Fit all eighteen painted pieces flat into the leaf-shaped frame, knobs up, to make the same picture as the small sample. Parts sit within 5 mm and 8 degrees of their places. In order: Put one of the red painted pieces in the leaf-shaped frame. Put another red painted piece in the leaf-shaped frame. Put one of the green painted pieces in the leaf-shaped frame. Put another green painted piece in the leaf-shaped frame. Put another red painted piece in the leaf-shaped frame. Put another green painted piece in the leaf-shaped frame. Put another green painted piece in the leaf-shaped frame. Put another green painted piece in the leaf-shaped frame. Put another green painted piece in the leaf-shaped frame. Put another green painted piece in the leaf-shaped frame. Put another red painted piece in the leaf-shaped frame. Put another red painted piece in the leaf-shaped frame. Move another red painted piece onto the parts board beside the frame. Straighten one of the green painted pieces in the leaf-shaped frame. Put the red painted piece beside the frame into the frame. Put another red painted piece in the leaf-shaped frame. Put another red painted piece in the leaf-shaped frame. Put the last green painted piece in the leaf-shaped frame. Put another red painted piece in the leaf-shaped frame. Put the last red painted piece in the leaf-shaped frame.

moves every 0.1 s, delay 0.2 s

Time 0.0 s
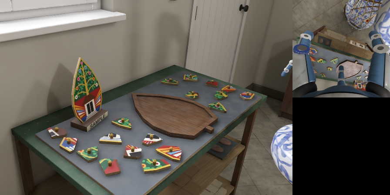C528 R663605503499600501425500434142t500418647i571541647m429541647e661503432

hold
B502499501
B508495503
B517490506
B526485509
B533481512
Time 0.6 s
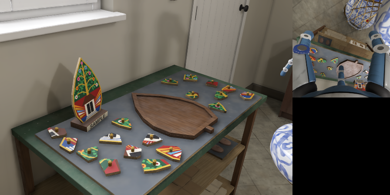C528 R663605505499600501425500434142t500418647i571541647m429541647e661503434

B538478514
B543476516
B546474517
B548473517
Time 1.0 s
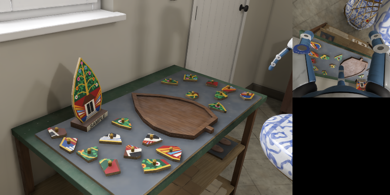C528 R656605522499600501428500431142t500418647i571541647m429541647e657503449

B547473517
B545474516
B541477515
B536480513
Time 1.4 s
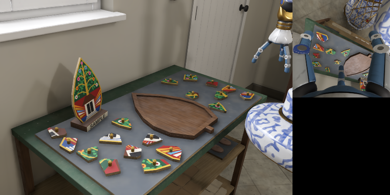C528 R645605544499600501431500427142t500418647i571541647m429541647e651503471

B530483511
B523487508
B514491505
hold
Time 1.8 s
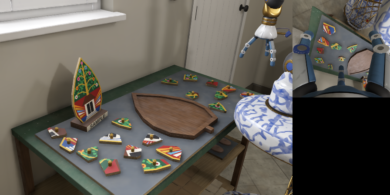C528 R637605560499600500434500425142t500418647i571541647m429541647e645503488

hold
hold
hold
hold
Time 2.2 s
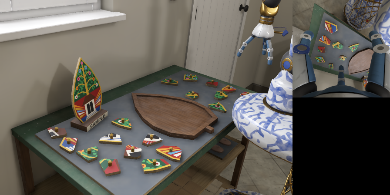C528 R636605562499600501434500425142t500418647i571541647m429541647e644503492

hold
R499500502500503500500t500503500i498499500m502499500
R497500506499508501500t500508500i493496500m507496500
R493500513497520503500t500512500i490494500m510494500
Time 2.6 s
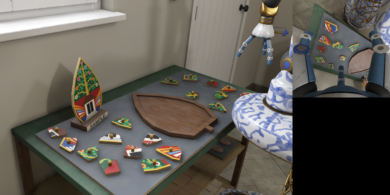C528 R636605562499600501434500425142t500418647i571541647m429541647e644503492

R490500520496531504500t500510500i491495500m509495500
R488500525495538504500t500508500i491495500m509495500
R486500527493541504500t500506500i491495500m509495500
R486501528492542503500t500505500i491495500m509495500
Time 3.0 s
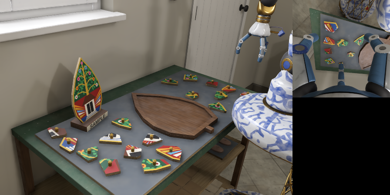C528 R633605569494600497412494452122t500431647i560535647m440535647e641504499

R486501529491542502500t500506500i491495500m509495500
R485501528490543502500t500507500i491495500m509495500
R485501528490543502500t500507500i491494500m509494500
R486501528489542501500t500508500i491494500m510494500
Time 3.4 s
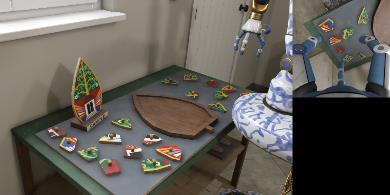C528 R626605581486598490402487515101t500438647i549529647m451529647e635507513

R486500528487542500500t500508500i490494500m510494500
R485500528486542499500t500508500i490494500m510494500
R486501527486541498500t500508500i489494500m511494500
R486502526486539498500t500510500i489494500m511494500
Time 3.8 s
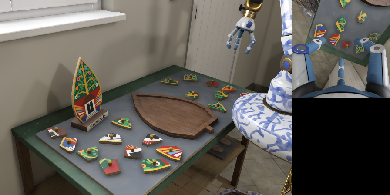C528 R620605593476596483430495572077t500448647i538522647m462522647e630514528

R487504525486536498500t500512499i488494499m511494499
R491511519489528498500t500512499i488494499m512493499
R494518511493517499500t500513500i490494500m510494500
R498517505497508500500t500512500i496497500m504498500
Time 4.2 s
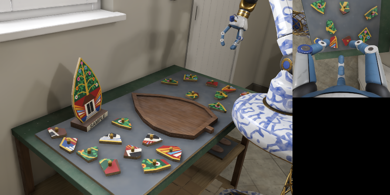C528 R614606604469592478478516596049t500461647i525515647m474515647e626523540

R500513502499503500500t500512500i496497500m504498500
Rt500503499i495497498m505497498
Rt500512495i481489491m519489491
R500500499t500504500i499500500m501500500
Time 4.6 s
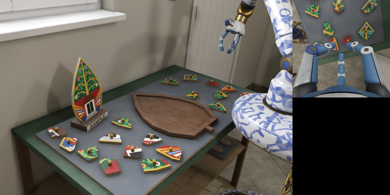C528 R613613607467591477490521597028t500476646i518510647m482511647e625528546

Rt500502501i504502502m496502502
Rt500499503i509505504
R497499497
R492499492500499500500
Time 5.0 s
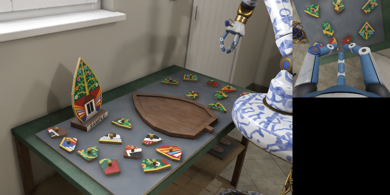C528 R613613606467591477490521597019t500480646i514508645m486508646e625528546

R482499479500497500500
R473500467501495500500
R466499458501494500500
R462499455500494499500
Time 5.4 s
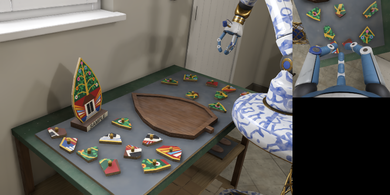C528 R608613600467591476487520597022t500481647i517509646m484509646e623525542

R460499453500494499500
R460499453500494500500
R460499453500494500500
R460499453499493500500
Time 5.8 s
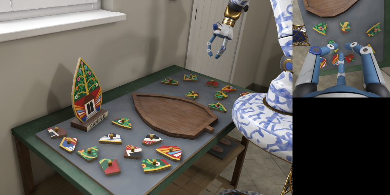C528 R591613581470592475478519596022t500481647i517509646m484509646e620517529

R460499452499493500500
R461500452500494500500
R461500453500494500500
R460499453500494500500e491497481
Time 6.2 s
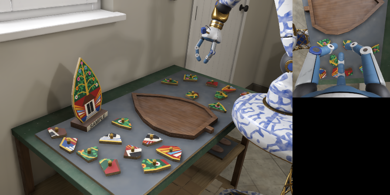C528 R573613560473592472469519593022t500481647i517509646m484509646e618512517

R460499454499494500500
R460499453499494501500
R461500453500494501500
R461500453500493501500
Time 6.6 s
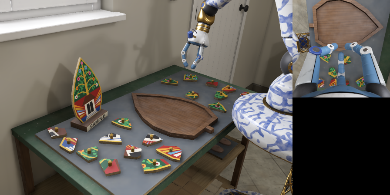C528 R555613540476592469461520590022t500481647i517509646m484509646e615510509

R460500453499494501500
R460500453499494501500
R460500453499494501500
R460500453499494501500
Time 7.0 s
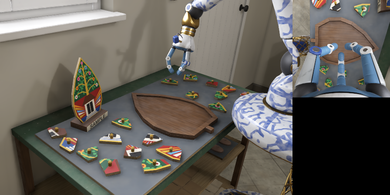C528 R538613520479592467453520586022t500481647i517509646m484509646e609511504

R462500455499494501500
R465500459499495501500
R475500471499496501500
R484500482
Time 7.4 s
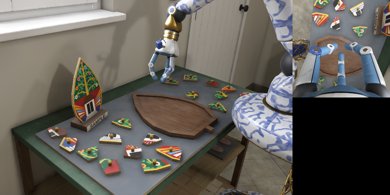C528 R521613500482592464445520581022t500481647i517509646m484509646e600515500

R493499493500499501500
hold
hold
R500500500
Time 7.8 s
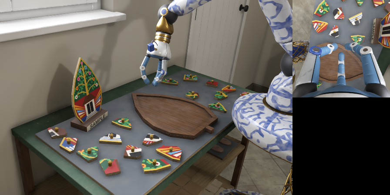C528 R515613493483592464442520579022t500481647i517509646m484509646e595518498

hold
hold
R497500496
R492500491
R487500485
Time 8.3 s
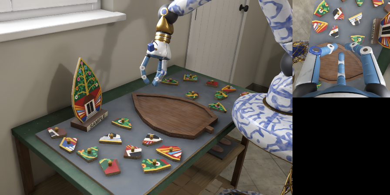C528 R515613493482591464442520579022t500481647i517509646m484509646e595518498

R485500482
R489500486
R494499493
hold
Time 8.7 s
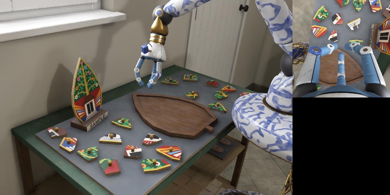C528 R509613486483591464442520579022t500481647i517509646m484509646e592520496

hold
hold
R502500499
R504500496501500500500
R508501489504500498500
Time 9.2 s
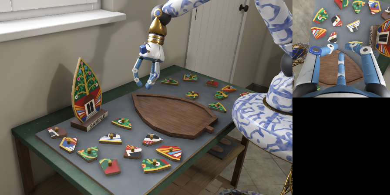C528 R508613485482591464442520579022t500481647i517509646m484509646e591521496

R514503482506500497500
R520510474509500496500
R525519469511500495500
R527530465512500495500
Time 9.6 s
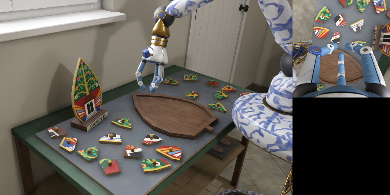C528 R513614480485594469443517580022t500481647i517509646m484509646e593519492

R529538464512500494500
R528542465512500494500
R526544466512500495500
R522544472510500496500
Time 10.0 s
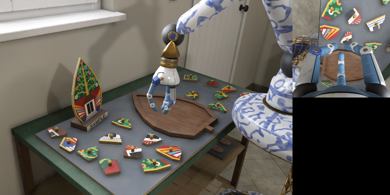C528 R525628465494599486444508582022t500481647i517509646m484509646e594519480

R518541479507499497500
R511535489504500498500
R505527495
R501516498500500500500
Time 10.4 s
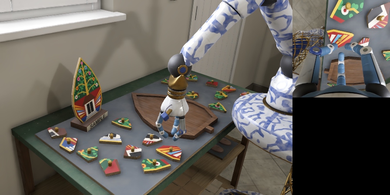C528 R533647454499600499444500583022t500481647i517509646m484509646e589525466

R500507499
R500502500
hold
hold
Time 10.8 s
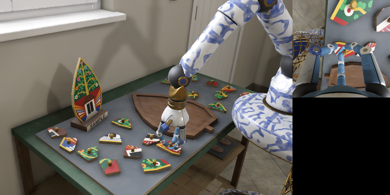C528 R534653453500600500444500583022t500481647i517509646m484509646e586530463

R501497505e503498500
R501493511
R501489517
R501488520
R501497515
